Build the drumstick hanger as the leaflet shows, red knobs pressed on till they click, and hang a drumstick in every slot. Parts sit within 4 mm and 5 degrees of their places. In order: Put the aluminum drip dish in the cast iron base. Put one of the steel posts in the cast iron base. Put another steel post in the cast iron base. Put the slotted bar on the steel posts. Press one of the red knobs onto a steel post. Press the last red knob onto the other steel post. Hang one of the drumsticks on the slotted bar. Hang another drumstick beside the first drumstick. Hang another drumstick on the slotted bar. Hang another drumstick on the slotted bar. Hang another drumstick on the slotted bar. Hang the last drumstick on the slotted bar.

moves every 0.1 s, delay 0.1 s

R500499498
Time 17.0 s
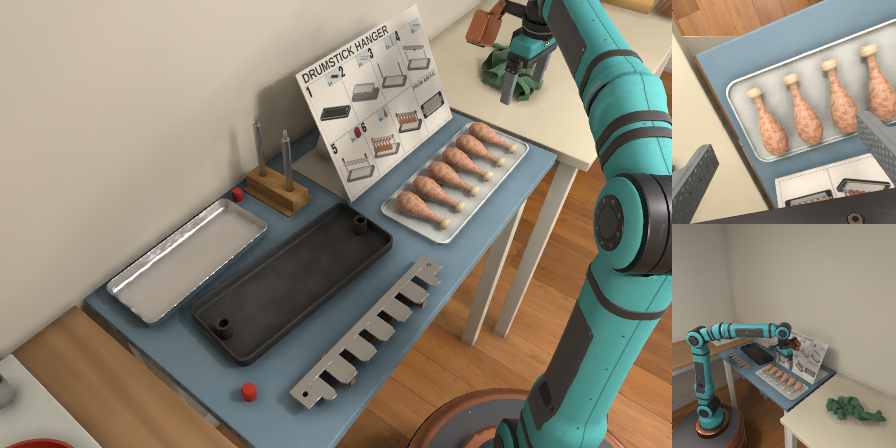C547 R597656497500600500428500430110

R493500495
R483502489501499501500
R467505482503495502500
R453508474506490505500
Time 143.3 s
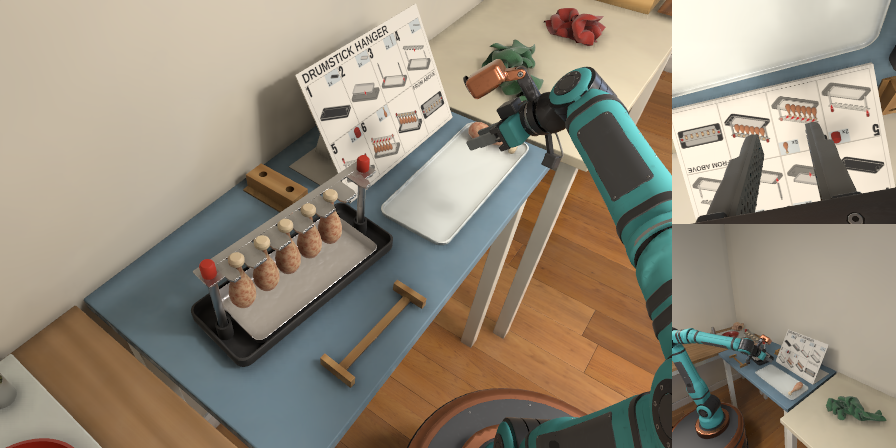C547 R573666469445571545436500423035

R554523540499498499500
R553523541
R552524541500499499500
R551526541500499499500
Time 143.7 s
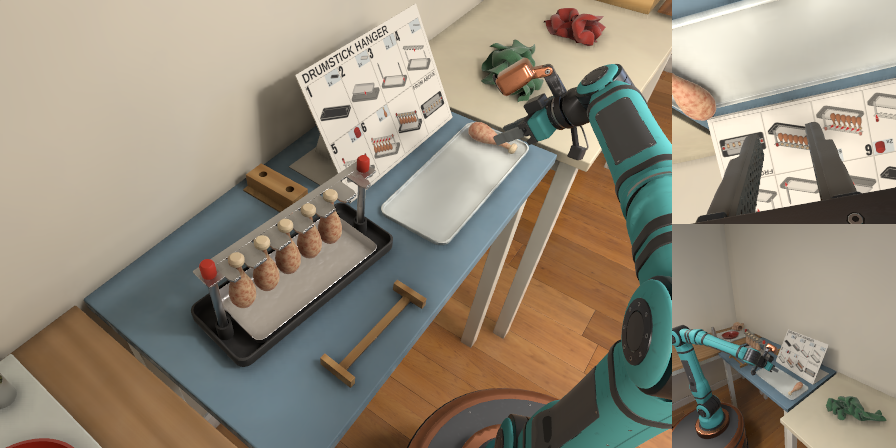C547 R590674483445571543438499422035

R549528541500498499500
R545532541
R538534539
R524533532
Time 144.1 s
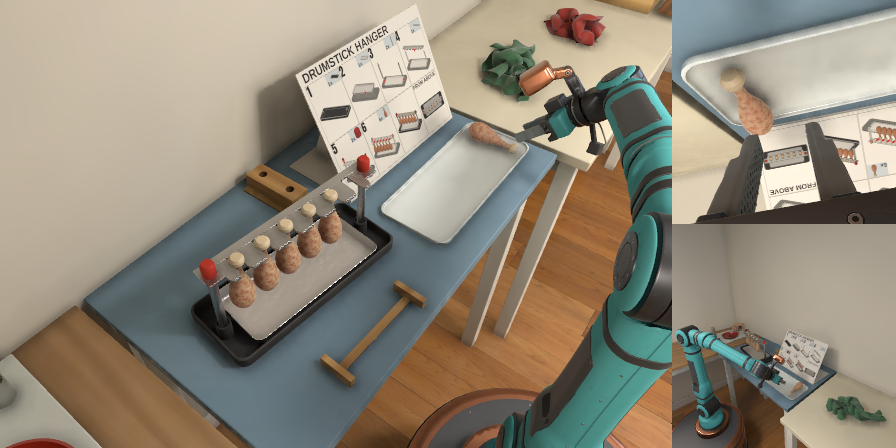C547 R605684497444572542439500420035

R512528523
R503518512500500499500
hold
hold
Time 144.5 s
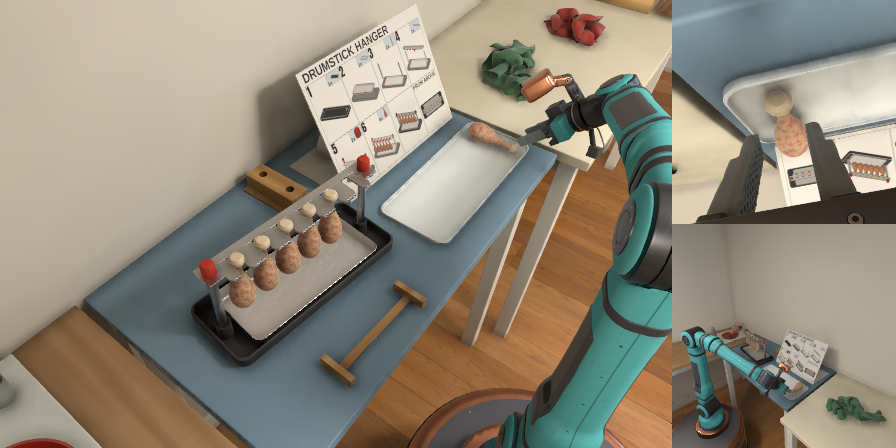C547 R608692503445572542439500420035

hold
R499500499
R496507501
R492514504
R490520506
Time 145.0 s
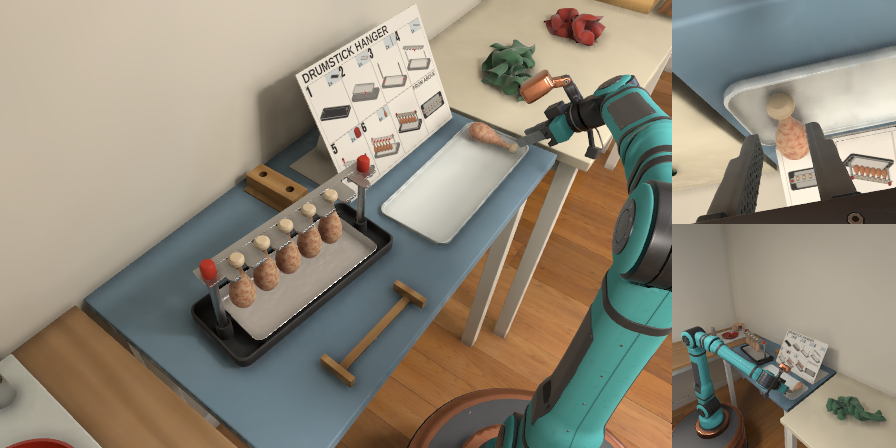C547 R608694504445572542439500420035

R490521507500500500497
R491519506500500500496
R492515505
R495510502501500500497
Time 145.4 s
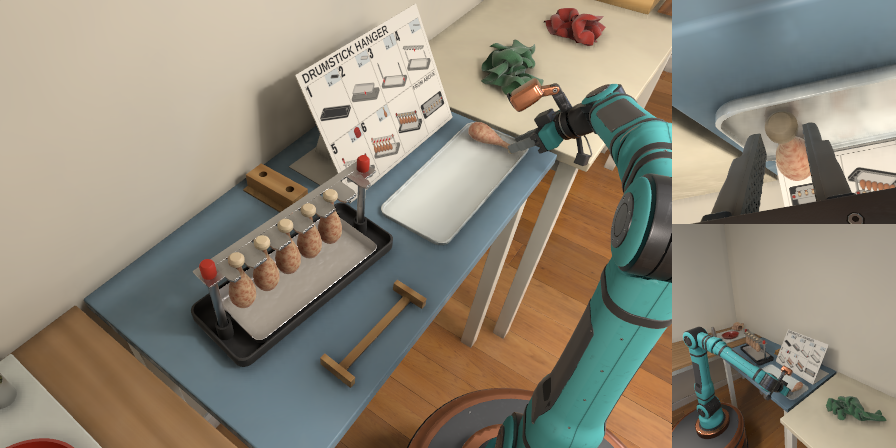C547 R604701507445572542439500420031

hold
R499501499501500500497
R500499499
R500498499500500500497
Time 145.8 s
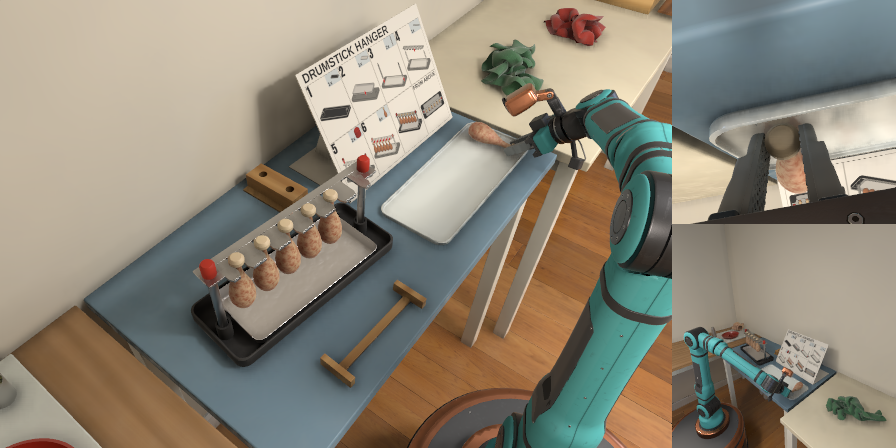C547 R603703507445572542440500420024

hold
hold
hold
R500487499500500501500
R500475499
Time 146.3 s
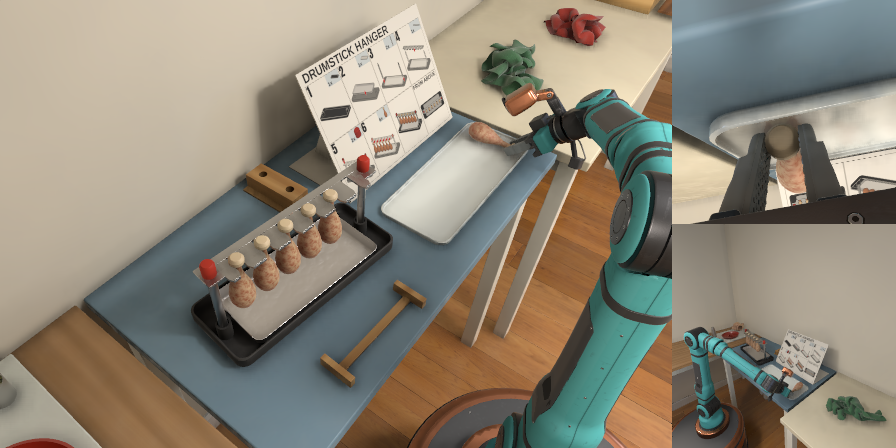C547 R603702507445572542440500420024

R500462499501500502500
R500456499502500502500
R500452499
R499451498502500502500
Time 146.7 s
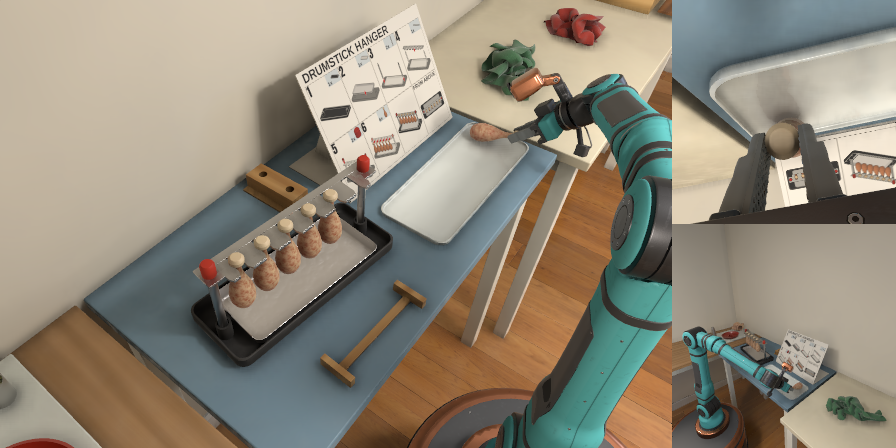C547 R604690507444571543439500420023

R495451493
R489452487502500503500
R477456475504501504500
R466461463506502507500
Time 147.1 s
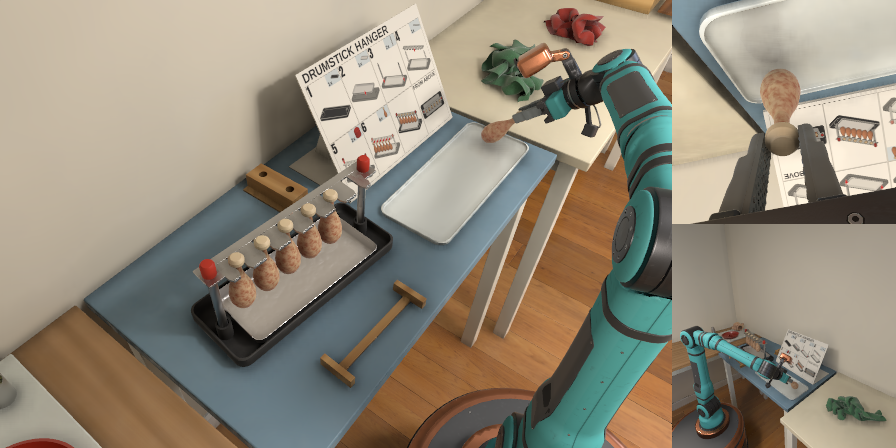C547 R600674504442568544439500421023

R458468454508502510500
R454474450510502513500
R452479449512502515500
R451482448513502515500
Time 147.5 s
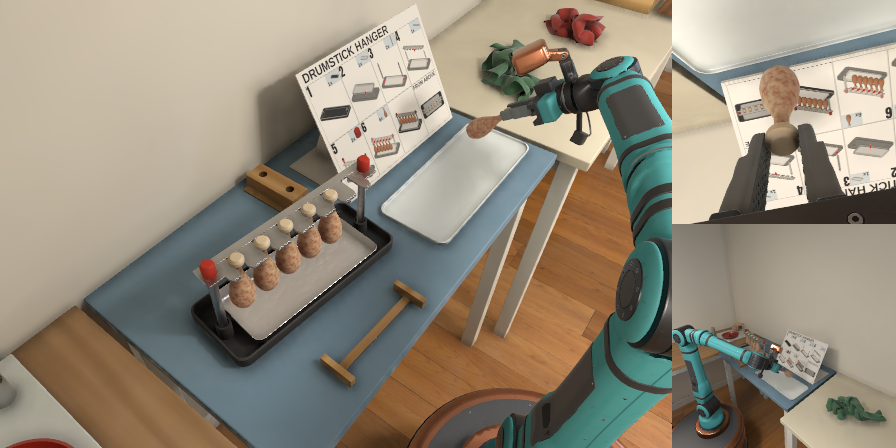C547 R586665489435555552437500422023

R452485447512502514500
R452486447510502511500
R453489446506502508500
R453490446503502504500
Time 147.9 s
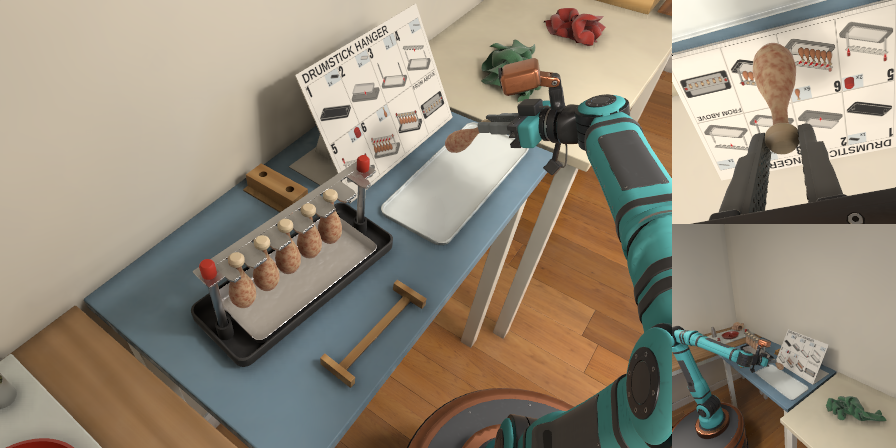C547 R570661471430540560435500424023

R453493446499502499500
R454495446495502495500
R456497449491502491500
R460497453489502489500
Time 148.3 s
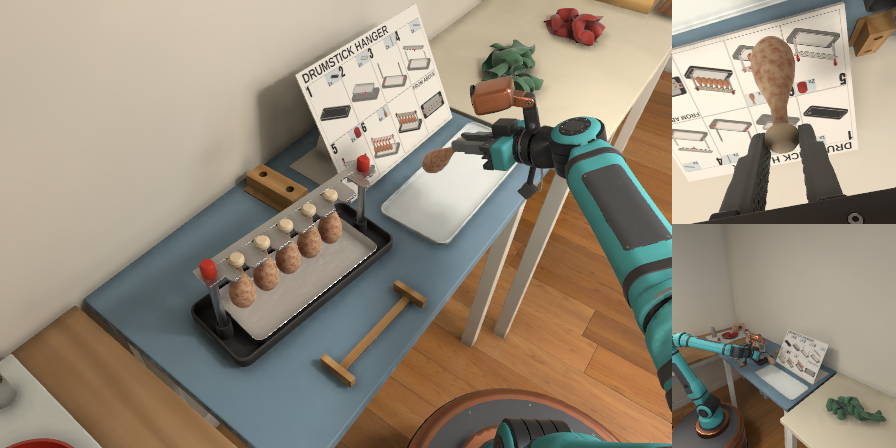C547 R552659451434547559433500426023

R463497458488502487500
R466497461488501487500
R468497463488501486500
R468496464488501487500
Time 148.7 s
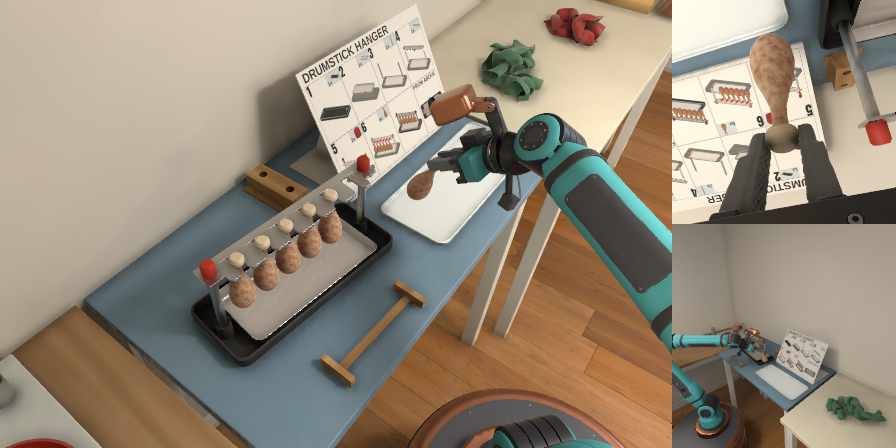C547 R542659440443562554432500427023

R467496464487501487500
R466495464488501488500
R465495463489501489500
R463495463491501491500
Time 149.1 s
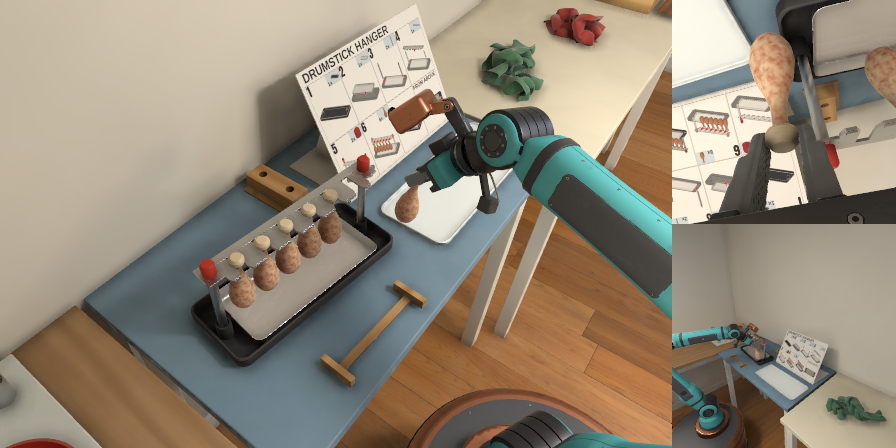C547 R531658428454577545430500428023

R464495465493501493500
R467496470495501496500
R476496478497500498500
R487497487
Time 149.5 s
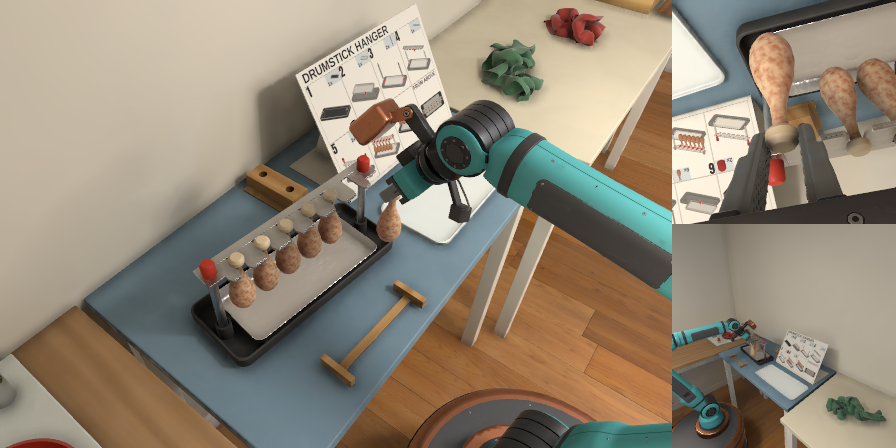C547 R520657417460582541429501429023

hold
hold
hold
R499499501
R493500507
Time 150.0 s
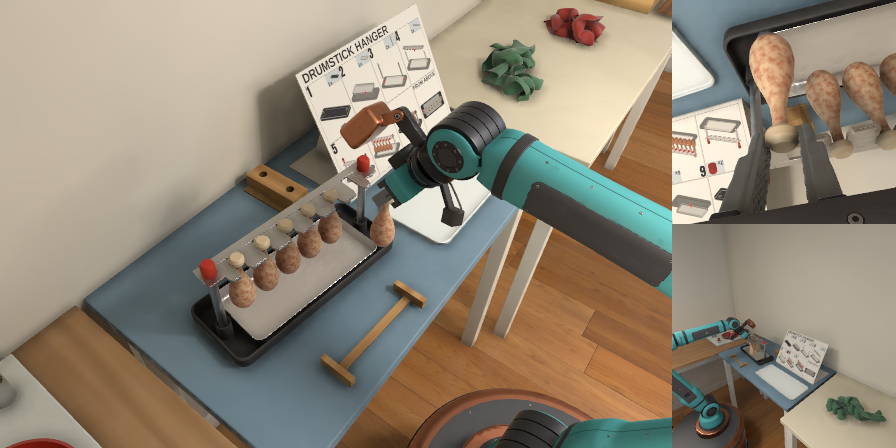C547 R519656416460582540430500429023

R486500514
R479501521
R476501524
R477501523
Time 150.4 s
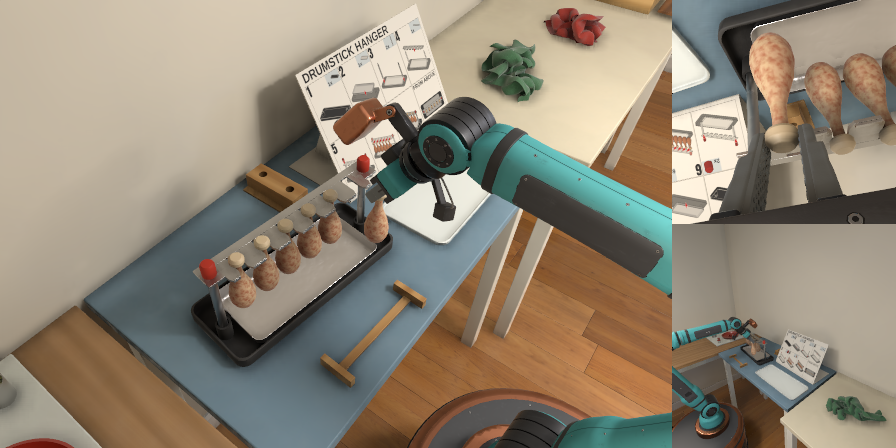C547 R514657421460582540430500429023

R479501521
R482501519
R484502517
R487505513
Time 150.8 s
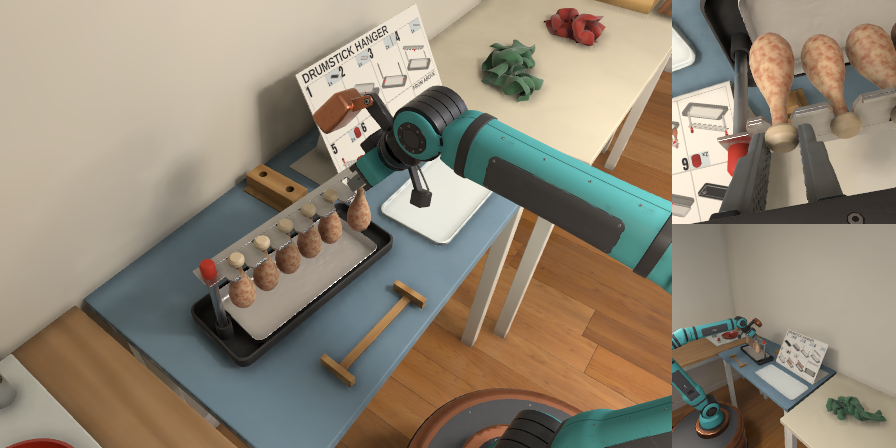C547 R506658429460583540430500429023

R491506509
hold
R499502502500500500511
hold
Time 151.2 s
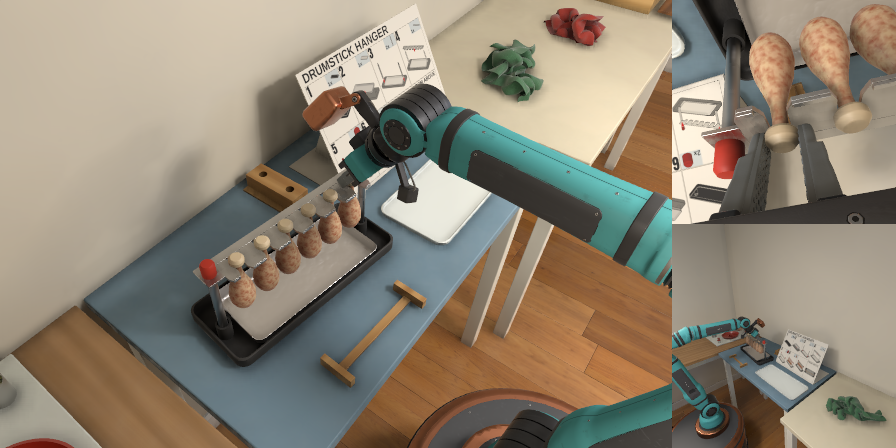C547 R504660431460583540430500429023

hold
R500499499
hold
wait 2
R505489496
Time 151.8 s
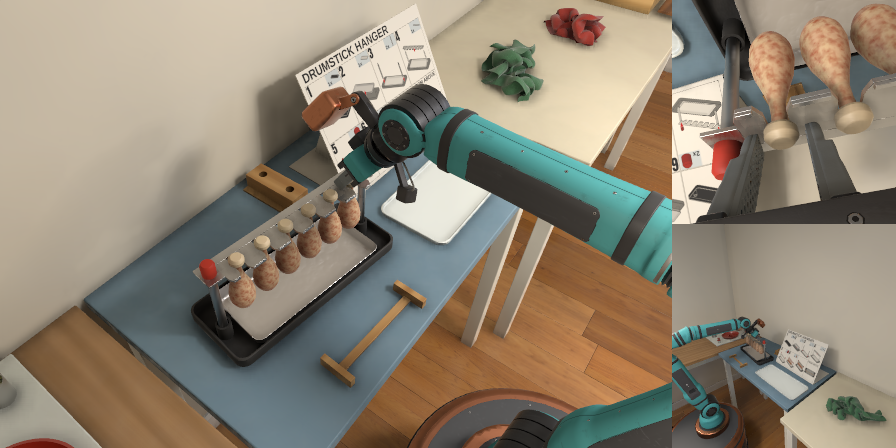C547 R503660431460583540430500429034

R510479492500500501540
R521472486503500503540
R533474483505500505540
R546483481508500508540
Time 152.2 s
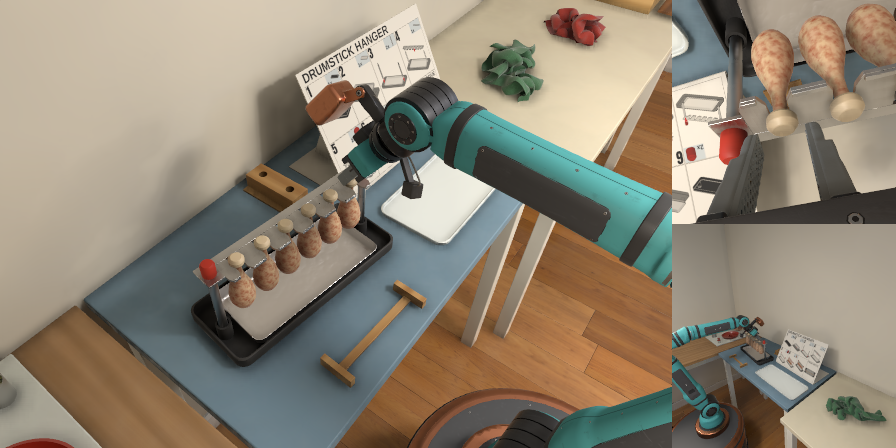C547 R507654428459581541430500429034

R553491481510500510540
R549498482509500509540
R539501486506500506540
R523502491503500503536
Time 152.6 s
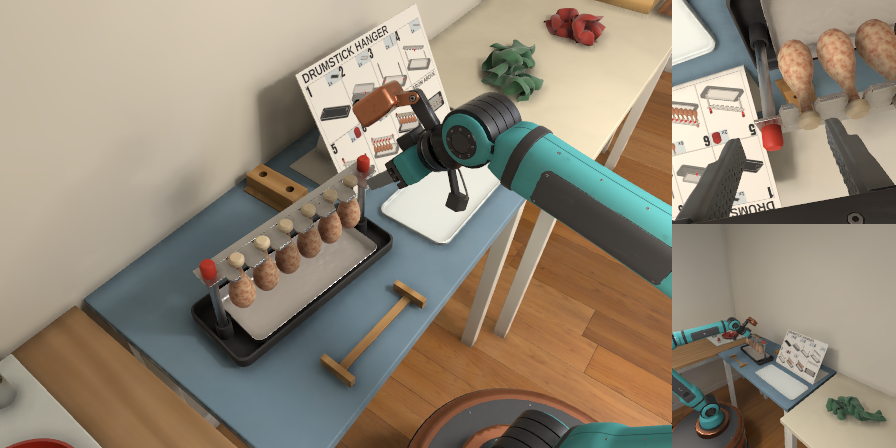C547 R523651423450572548430499429084

R511501496
hold
hold
hold
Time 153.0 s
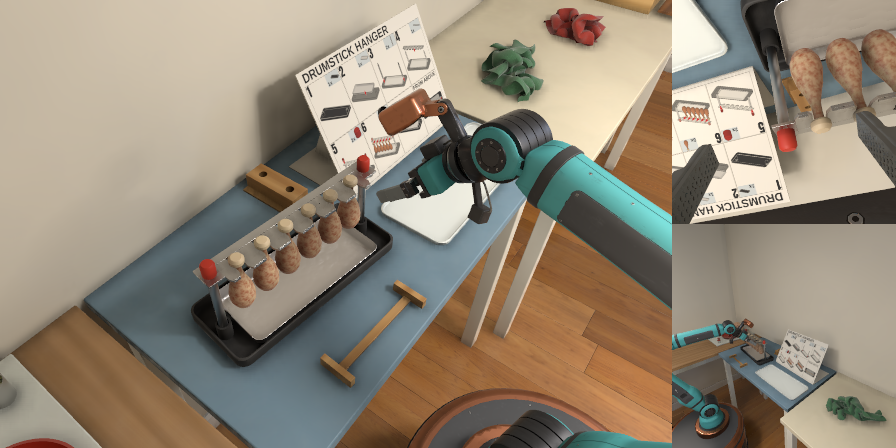C547 R528651421449570549430499429110

hold
hold
hold
hold
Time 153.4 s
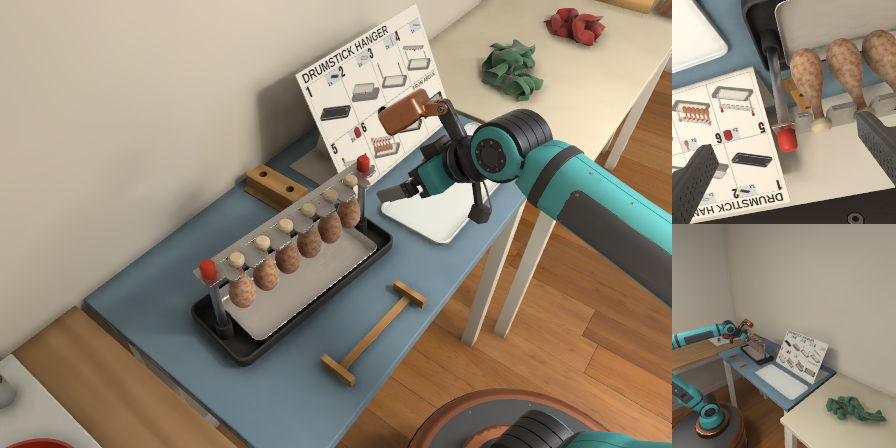C547 R528651421449571549430499429110

hold
hold
hold
hold
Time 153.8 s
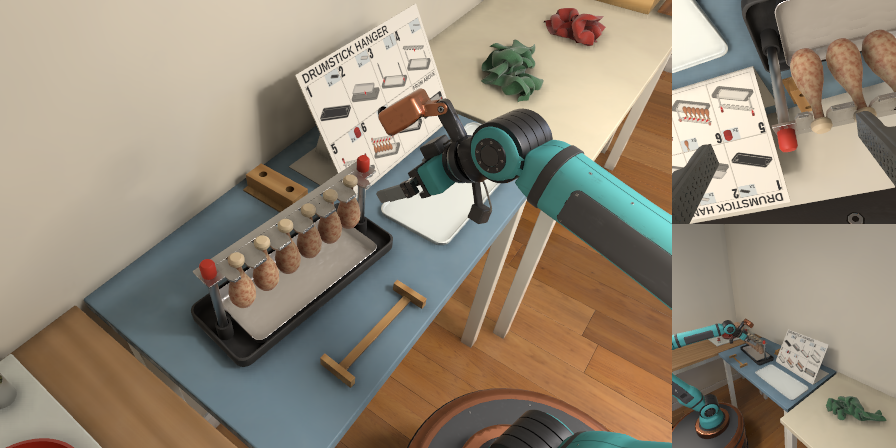C547 R528651421449571549430500429110

done
